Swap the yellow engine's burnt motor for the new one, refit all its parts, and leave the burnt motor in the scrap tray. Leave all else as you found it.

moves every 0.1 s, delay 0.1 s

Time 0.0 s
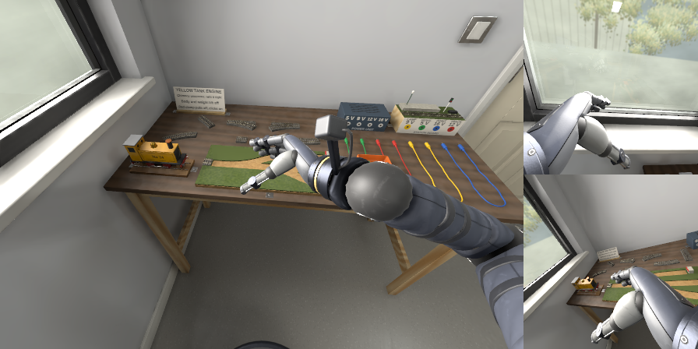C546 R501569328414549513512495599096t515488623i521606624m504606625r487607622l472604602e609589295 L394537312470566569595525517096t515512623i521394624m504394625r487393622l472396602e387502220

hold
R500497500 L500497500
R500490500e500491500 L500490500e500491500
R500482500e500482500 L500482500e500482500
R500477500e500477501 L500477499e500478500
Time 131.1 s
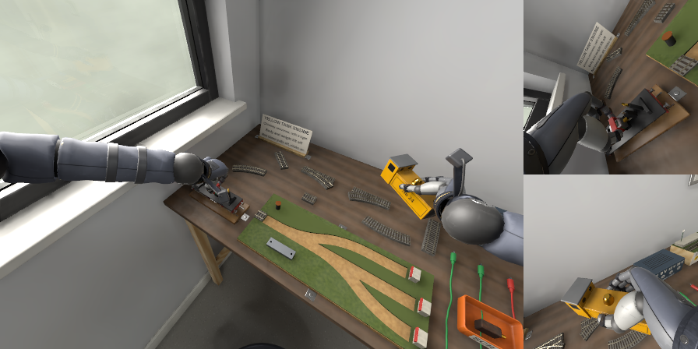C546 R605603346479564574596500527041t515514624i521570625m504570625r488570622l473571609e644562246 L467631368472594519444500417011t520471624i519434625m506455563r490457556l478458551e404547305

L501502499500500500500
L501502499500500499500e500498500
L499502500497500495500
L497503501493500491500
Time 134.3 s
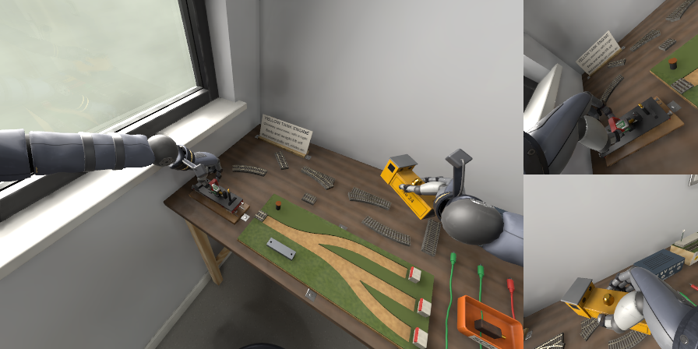C546 R605604346479564574596500527041t515514624i521570625m504570625r488570622l473571609e644562246 L465628369500600500444500417011t519470624i519434625m506455563r490457556l478458551e398545301

L501505500502500504500
L502505498503500505500
L501505498505500507500
L502503498506500509500
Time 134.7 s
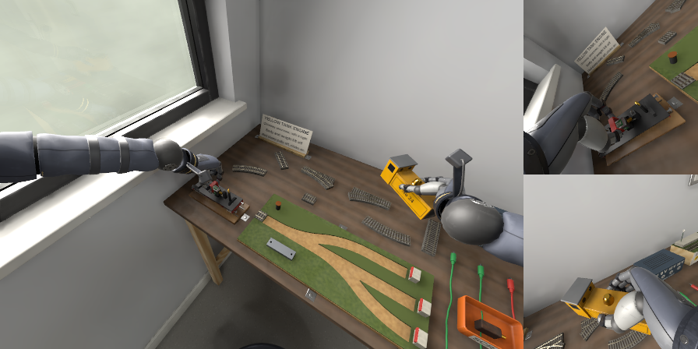C546 R605604346479564574596500527041t515514624i521570625m504570625r488570622l473571609e644562245 L465630369494600504444500417011t519470624i519434625m506455563r490457556l478458551e399546302

L503502498507500510500
L502502499505500506500
L501502500
L500502499
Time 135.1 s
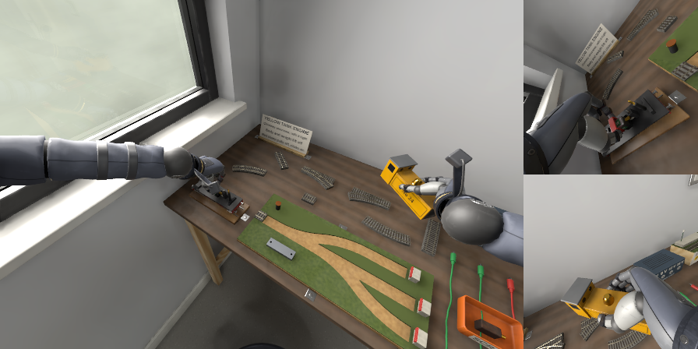C546 R605604346479564574596500527041t515514624i521570625m504570625r488570622l473571609e644562245 L466631369483598512444500417011t519471624i519434625m506455563r490457556l478458551e400547303

L501501499
L502501499
L502501498
L499501500496500496500
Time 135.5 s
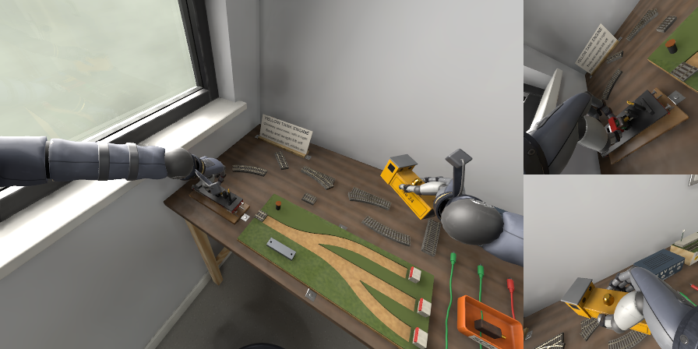C546 R605604346479564574596500527041t515514624i521570625m504570625r488570622l473571609e644562246 L467632368483598512444500417011t518470624i519434625m506455563r490457556l478458551e401548303

L496502502493500491500
L495502503493500489500
L495502503493500489500
L496502503496500493500
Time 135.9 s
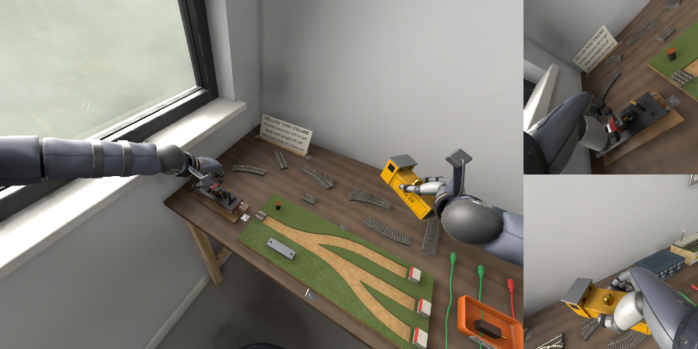C546 R605604346479564574596500527041t515514624i521570625m504570625r488570622l473571609e644562245 L466633369496600502444500417011t518470624i519434625m506455563r490457556l478458551e399547302

L498503502
hold
L498503501
hold
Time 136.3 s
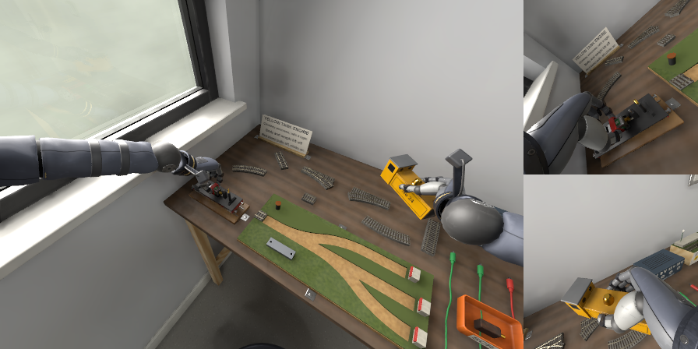C546 R605604346479564574596500527041t515514624i521570625m504570625r488570622l473571609e644562246 L465633369500600500444500417011t519471624i519435625m506455563r490457556l478458551e399548302

hold
L499503501t503467486i501531486
Rt500522496i500490498m500494498l500499500 Lt504462482i503536482
L499504500t504461481i503537481
